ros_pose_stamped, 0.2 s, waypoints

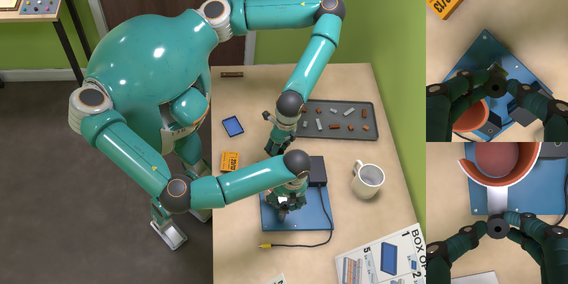R 516 29 132, 0 0 -100, 67 74 0, 19, tips 0 -19 145, 12 16 146, -12 19 147. L 386 162 131, 0 0 -100, 9 100 0, 19, tips 0 19 145, 12 -16 146, -12 -18 146. Base. Camera 742 -474 1262, -39 38 -84, 71 70 -2
right_pose: {position: {x: 0.5161, y: 0.0293, z: 0.1320}, orientation: {x: 0.358, y: 0.934, z: 0.002, w: 0.002}}
right_gripper: {position: 0.0194}
right_thumb: {thumb_x: 0.0000, thumb_y: -0.0194, thumb_z: 0.1454}
right_index: {index_x: 0.0115, index_y: 0.0157, index_z: 0.1465}
right_middle: {middle_x: -0.0115, middle_y: 0.0185, middle_z: 0.1472}
left_pose: {position: {x: 0.3856, y: 0.1619, z: 0.1306}, orientation: {x: 0.047, y: 0.999, z: -0.002, w: 0.001}}
left_gripper: {position: 0.0191}
left_thumb: {thumb_x: 0.0000, thumb_y: 0.0189, thumb_z: 0.1447}
left_index: {index_x: 0.0115, index_y: -0.0162, index_z: 0.1458}
left_middle: {middle_x: -0.0115, middle_y: -0.0183, middle_z: 0.1462}
base: {forward: 0.0000, left: 0.0000, turn_left: 0.000}

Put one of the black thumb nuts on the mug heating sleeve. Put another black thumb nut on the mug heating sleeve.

right_pose: {position: {x: 0.5160, y: 0.0298, z: 0.1273}, orientation: {x: 0.355, y: 0.935, z: 0.001, w: 0.003}}
right_gripper: {position: 0.0050}
right_thumb: {thumb_x: 0.0000, thumb_y: -0.0059, thumb_z: 0.1406}
right_index: {index_x: 0.0115, index_y: 0.0070, index_z: 0.1436}
right_middle: {middle_x: -0.0115, middle_y: 0.0069, middle_z: 0.1433}
left_pose: {position: {x: 0.3855, y: 0.1619, z: 0.1244}, orientation: {x: 0.043, y: 0.999, z: -0.003, w: 0.001}}
left_gripper: {position: 0.0037}
left_thumb: {thumb_x: 0.0000, thumb_y: 0.0083, thumb_z: 0.1408}
left_index: {index_x: 0.0115, index_y: -0.0098, index_z: 0.1438}
left_middle: {middle_x: -0.0115, middle_y: -0.0066, middle_z: 0.1417}
base: {forward: 0.0002, left: -0.0003, turn_left: 0.000}
